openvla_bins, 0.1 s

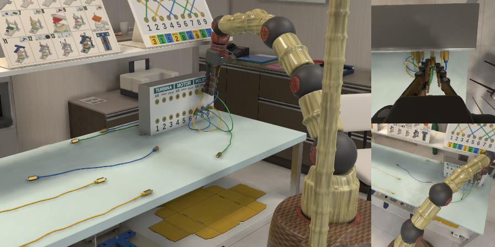R 106 -145 2101, -14 90 42, 68 -22 70, 13. Base. Camera 1467, 0 -95 -30

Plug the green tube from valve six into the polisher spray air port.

128 128 127 128 128 128 0 128 128 128
